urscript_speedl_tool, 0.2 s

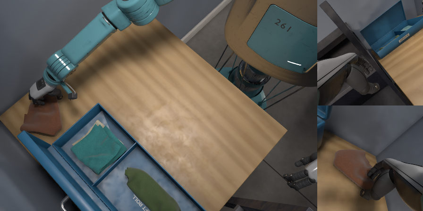R -378 901 298, -3 100 -1, -96 -4 -27, 46, tips 15 17 124, 21 77 125, 4 77 126. L 388 769 43, -24 97 -4, 70 20 69, 41, tips 15 -19 124, 21 -75 125, 4 -75 125. Base. Camera 1773, 1 96 29, 100 -1 0

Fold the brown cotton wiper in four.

speedl(in_tool([-0.001, 0.000, 0.013, 0.00, 0.00, 0.00]), a=5) # right
rq_move(134) # right
set_thumb([0.000, 0.000, 0.000]) # right
set_index([0.000, 0.000, 0.000]) # right
set_middle([0.000, 0.000, 0.000]) # right
speedl(in_tool([0.000, 0.000, 0.000, 0.00, 0.00, 0.00]), a=5) # left
rq_move(145) # left
set_thumb([0.000, 0.000, 0.000]) # left
set_index([0.000, 0.000, 0.000]) # left
set_middle([0.000, 0.000, 0.000]) # left
set_base([0.000, 0.000, 0.00])
